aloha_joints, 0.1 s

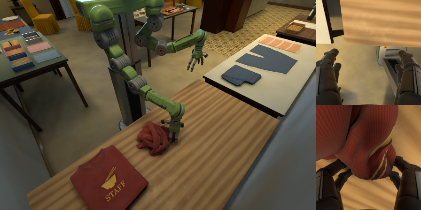R joints -6 29 14 49 143 112 24, 608 -143 820, 0 0 -100, -58 82 0, 73, tips 18 -45 147, 18 44 147, -18 44 147, -18 -44 147. L joints 38 -42 95 63 70 -159 122, 346 402 999, 0 0 -100, 0 -100 0, 126, tips 18 74 147, 18 -74 147, -18 -74 147, -18 74 147. Torso joints 756. Base. Camera 958 -608 1694, -52 48 -71, 69 72 -2
[0.658, -0.731, 1.665, 1.104, 1.219, -2.777, 2.131, 1.00, 0.018, 0.074, 0.147, 0.018, -0.074, 0.147, -0.018, -0.074, 0.147, -0.018, 0.074, 0.147, -0.102, 0.501, 0.248, 0.863, 2.502, 1.960, 0.415, 0.58, 0.018, -0.045, 0.147, 0.018, 0.044, 0.147, -0.018, 0.044, 0.147, -0.018, -0.044, 0.147, 0.756, 0.000, 0.000, 0.000]

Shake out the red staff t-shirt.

[0.658, -0.730, 1.665, 1.103, 1.218, -2.777, 2.131, 1.00, 0.018, 0.074, 0.147, 0.018, -0.074, 0.147, -0.018, -0.074, 0.147, -0.018, 0.074, 0.147, -0.101, 0.496, 0.245, 0.866, 2.505, 1.954, 0.417, 0.40, 0.018, -0.035, 0.146, 0.018, 0.029, 0.146, -0.018, 0.029, 0.146, -0.018, -0.029, 0.146, 0.756, 0.000, 0.000, 0.000]
